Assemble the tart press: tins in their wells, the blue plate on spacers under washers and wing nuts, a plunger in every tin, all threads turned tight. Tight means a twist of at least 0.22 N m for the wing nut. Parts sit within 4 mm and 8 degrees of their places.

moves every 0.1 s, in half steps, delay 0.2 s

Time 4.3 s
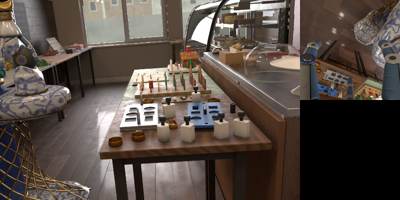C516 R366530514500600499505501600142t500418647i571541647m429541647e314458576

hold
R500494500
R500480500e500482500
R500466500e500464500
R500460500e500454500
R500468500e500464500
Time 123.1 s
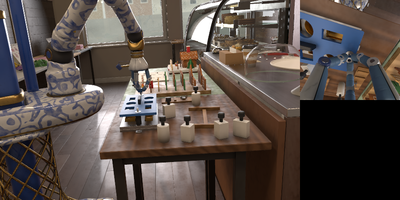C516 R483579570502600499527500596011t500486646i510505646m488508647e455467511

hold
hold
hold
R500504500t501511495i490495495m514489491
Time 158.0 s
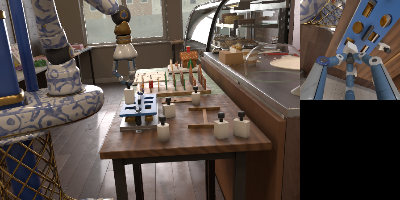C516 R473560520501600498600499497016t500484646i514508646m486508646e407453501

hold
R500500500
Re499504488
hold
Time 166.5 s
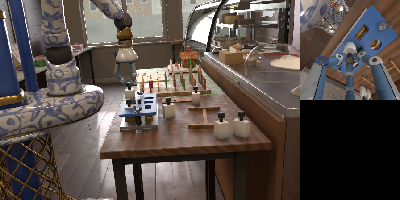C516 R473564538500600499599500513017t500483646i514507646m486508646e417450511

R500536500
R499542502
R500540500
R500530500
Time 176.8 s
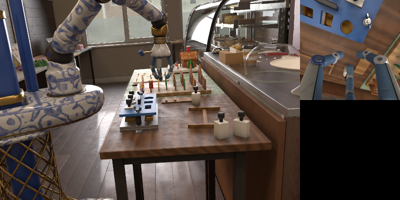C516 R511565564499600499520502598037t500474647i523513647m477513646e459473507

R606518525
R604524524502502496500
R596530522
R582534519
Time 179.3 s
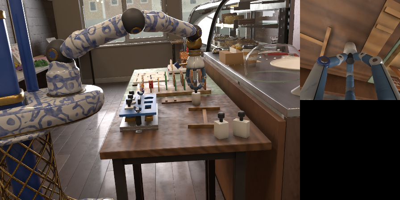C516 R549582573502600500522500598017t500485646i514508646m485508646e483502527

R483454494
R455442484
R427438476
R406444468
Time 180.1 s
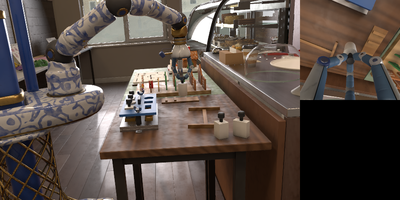C516 R530567566503600500522500597016t500485646i514508646m485509646e470484513

R393478463e416440462
R398486466501500503500
R408496469
R431506476
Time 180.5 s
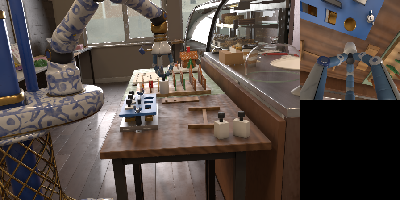C516 R508561560503600500522500598016t500485646i514508646m485509646e454470504

R455512486
R480512494
hold
hold
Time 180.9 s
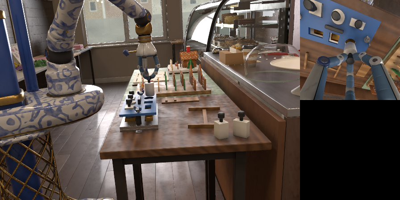C516 R493562555503600500522499598016t500485646i514508646m485509646e443464500

hold
R498504499
R498508499501498498500
R498512499
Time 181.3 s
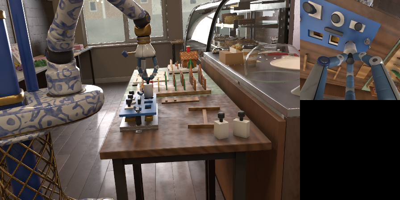C516 R492563555502600500522499598016t500485646i514508646m485509646e443465500

R500514500
R500522500
R500528500
R499536502
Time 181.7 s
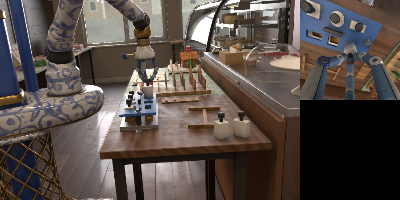C516 R492565554503600501521499598016t500485646i514508646m485509646e443465499

R497542501
R500540500
R500530500
R500516500
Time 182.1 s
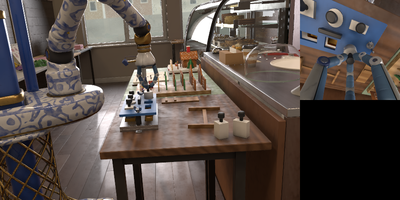C516 R492573555503600500521499598016t500485646i514508646m485509646e447468500

hold
hold
hold
R500502500t500506497i492496496m508495496
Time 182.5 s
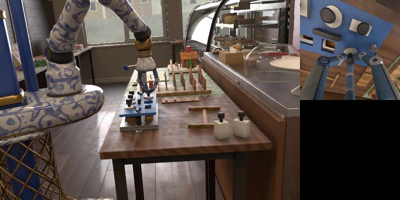C516 R492577554503600500521499598016t500485646i514508646m485509646e450469500

R500504500t500499500i499500500m501500500
Ri501500500m499500500
Rt500499500i501501500m499501500
R500498500t500498500i502501500m498501500
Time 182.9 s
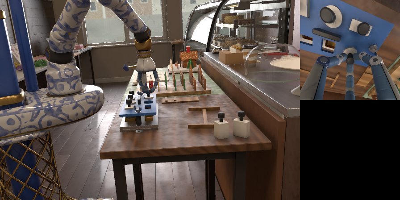C516 R492578554503600500521499598019t500483646i516509646m484509646e450469500

R500492500t500497500i502501500m498501500
R501476498t500492500i506504500m493504500
R506458492m495503500
R527452469
R551456445t500498500m498501500
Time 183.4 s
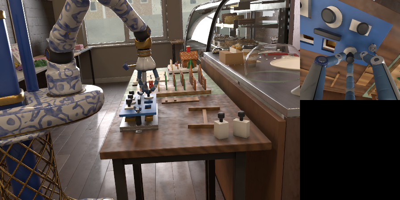C516 R492575554503600501521499598026t500479646i518510646m481511646e449469500

R564468427t500499500i501501500
R569480423498502499500
R571486422
R572490420
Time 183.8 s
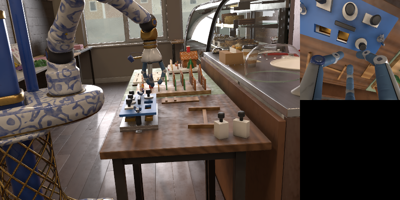C516 R501567544503600501521499598036t500474646i522513646m477513646e444469495

R572494420499500497500
R570496419
R572498420497502496500
R573502418
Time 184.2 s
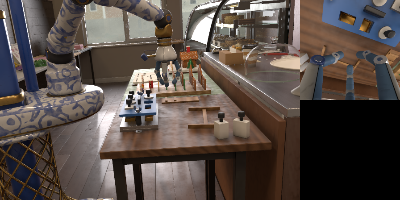C516 R515564527503600500522499598037t500474646i523513646m477513646e446476489

R572504420
R572506420496500498500
R572508420
R574510421496500495500
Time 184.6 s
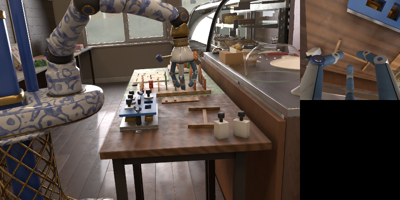C516 R530564510503600500523499597037t500474646i523513646m477513646e452484486

R572514420
R571518422
R568524429497502496500
R558528440
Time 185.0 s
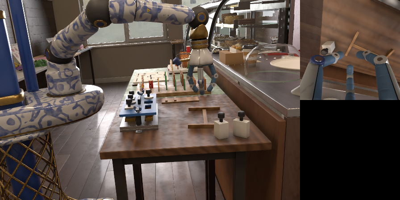C516 R544566493504600499523500597037t500474646i523513646m477513646e461495487

R540530457
R523528476496500498500
R512516490
R505506498
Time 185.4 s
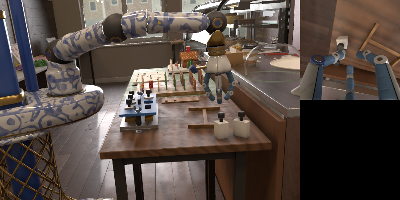C516 R555572481505600498524500597037t500474646i523513646m477513646e471508494

hold
hold
hold
hold
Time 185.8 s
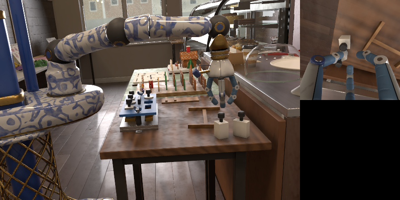C516 R556574479505600497523502597037t500474646i523513646m477513646e473510495

B503496500
B510487500
B519475500
B525469500
B523472500
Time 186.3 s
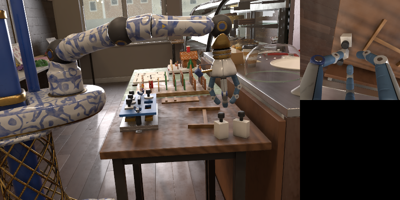C516 R560573478506600497523502597037t500474646i523513646m477513646e475510494

B514483500
hold
hold
hold
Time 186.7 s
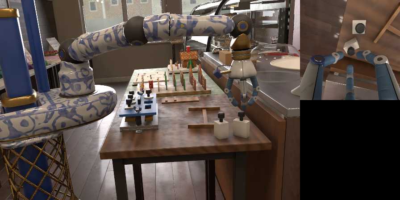C516 R572574472505600497523502597037t500474646i523513646m477513646e488510488

hold
hold
hold
R497514501500502500500t500503500i498498500m502499500
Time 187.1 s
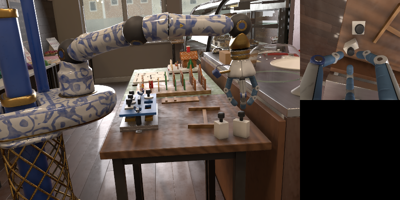C516 R571574473505600497523502597037t500474646i523513646m477513646e488510488

R497530501t500504500i496498500m504498500
R497538501502502501500t500504500i496498500
R497534501t500504500i496498500m504498500
R500522500t500504500i496497500m504498500
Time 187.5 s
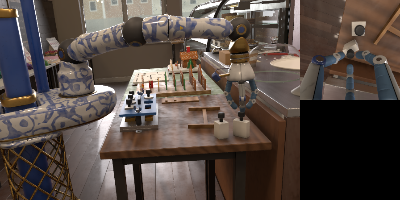C516 R571578473505600497524502597031t500477646i520512646m479512646e487511487

R500512500t500504500i496497500m504498500
Rt500504500i496497500m504498500
Rt500504500i496498500m504498500
Rt500499500i499500500m504497500
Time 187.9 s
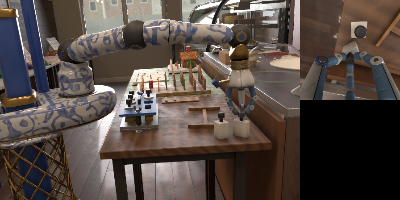C516 R571582473505600498525501597021t500482646i516509647m484510646e488514487

Rt500503499i495497498m504497498
Rt500508496i489494494m510494494
Rt500510495i488493493m511494493
R500496500t500509496
R498476499m510495495
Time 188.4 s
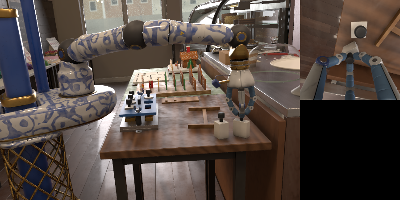C516 R571582473505600498525501597018t500483646i515508647m485508646e487514487

R495452502500502500500
R484424510500510500500
R469408520500518500500t500509496m511494494
R449408530500524500500t500510495i487492493m512493493
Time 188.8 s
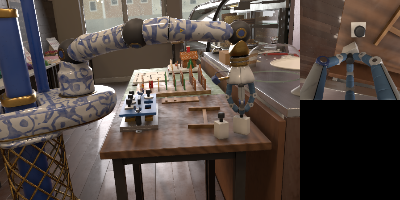C516 R570578473505600497525501597017t500483646i514508646m486508646e487511487

R432420537500526500500t500511494i485491491m514492492
R418436546500526500500t500512494
R411450551501526503500
R406464556503526504500
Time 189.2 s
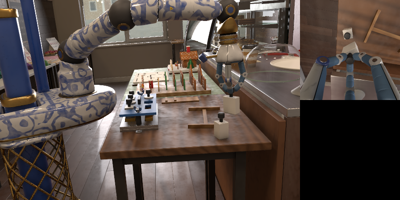C516 R561560478506600496540501592017t500484646i514508646m486508646e476495481

R404474556503526504500e425426502
R401482557502526501500
R401488557502526501500
R401494557503526504500
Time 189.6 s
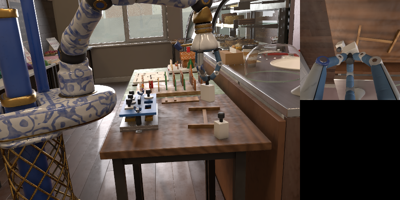C516 R543552490505600495556501583017t500484646i514508646m486508646e460478479

R404500556503524504500
R403506558501524503500
R401512557501526503500
R404518556502526501500
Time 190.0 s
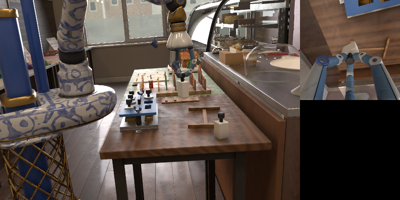C516 R523551501504600495570501572017t500484646i514508646m486508646e445465484

R406522556502526501500
R414528550502524501500
R426534543501522503500
R449536530504514502500
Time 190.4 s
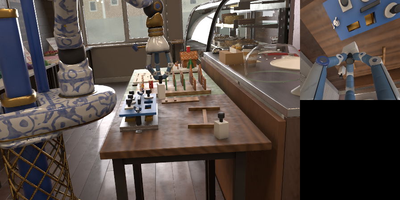C516 R503554513503600494582501558017t500484646i514508646m486508646e433455494

R471530517
R487518507502502501500
R496508503
hold
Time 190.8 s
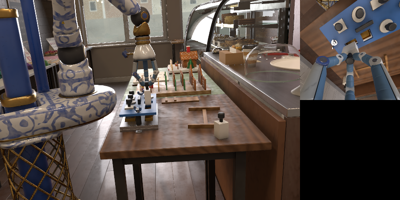C516 R492561520502600494587501549017t500484646i514508646m486508646e429451500

hold
hold
R499502502503500499500
R499506502504500500500
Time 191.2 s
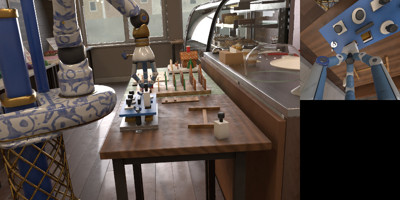C516 R491563520502600494587501548017t500484646i514508646m486508646e430451500

R499510502
R502514501
R500522500
R500528500
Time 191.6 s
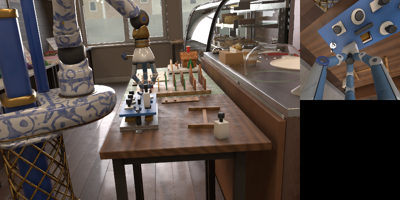C516 R491564521502600496587500549017t500484646i514508646m486508646e430452499

R500536500
R499542502
R499540502
R500530500
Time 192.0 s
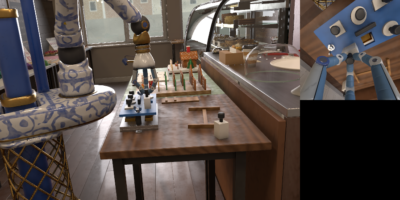C516 R491570521502600496587500549017t500484646i514508646m486508646e435453498

R500516500
hold
hold
hold
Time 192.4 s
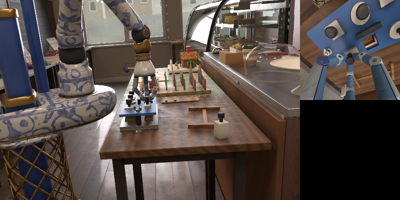C516 R491577521502600496587500549017t500484646i514508646m486508646e440455497

R500502500t500506497i492495496m507496496
R500504500t500499500i499500500m501500500
Ri501500500m499500500
Rt500499500i501501500m499501500
R498496499t500498500i502501500m498501500
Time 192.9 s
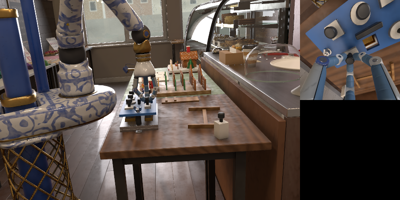C516 R491577521502600496587500549018t500483646i515508646m485509646e441455497

R500492500t500497500m498501500
R503474499t500493500i506504500m494503500
R510456494i506504500
R533452474m495503500
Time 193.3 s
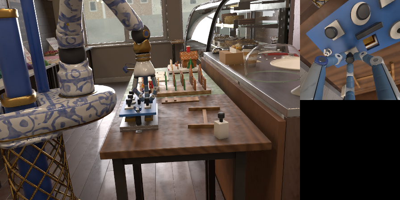C516 R491576521502600496587500549023t500480646i517509647m483510646e440455497

R562458453502502501500
R583470439
R589482435t500499501
R589490435
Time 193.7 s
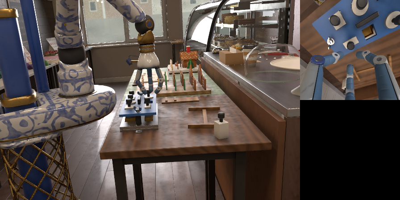C516 R498567516502600497588500548036t500474646i522513647m478513646e437455494

R590496434500502500500
R590502434
R592506435
R592508435499500497500
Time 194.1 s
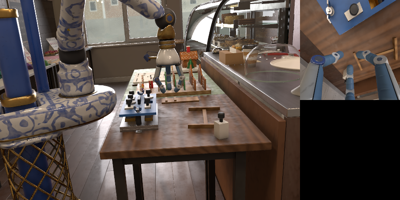C516 R516565502501600498588500547037t500473647i523513647m477513646e446464485

R593512433501500498500
R590518434
R589524435498502499500
R582530441498502499500
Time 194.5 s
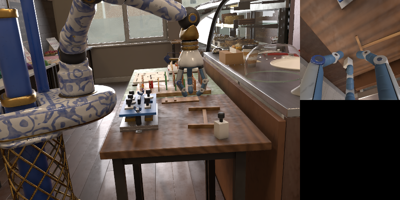C516 R534566488500600499588500547037t500473647i523513647m477513646e458477478

R570534451
R548536464
R528532481
R513520493
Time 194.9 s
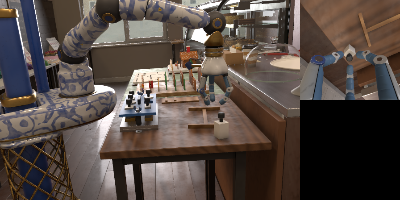C516 R550572476499600500589501546037t500473647i523513647m477513646e471492478

hold
hold
hold
R500512500t500504500i497498500m502499500
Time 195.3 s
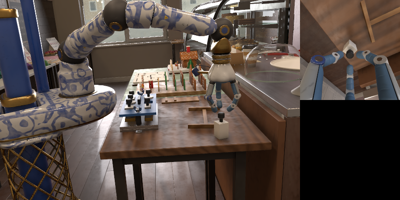C516 R554576473500600499589501546037t500473647i523513647m477513646e474497478

R500522500t500506500i495497500m504498500
R500526500t500506500
R500522500t500506500i495497500m504498500
R500516500t500506500i495497500m504498500
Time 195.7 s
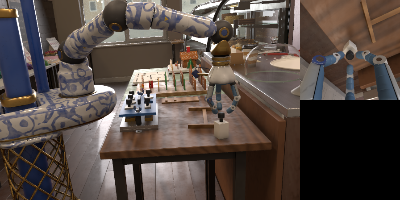C516 R554579473500600499589500546032t500477647i521512647m478513646e475498478

R500510500t500506500i495497500m504498500
Rt500506499i495497499m504498500
Rt500500499i499500499m504497500
Rt500505497i493496496m505496497
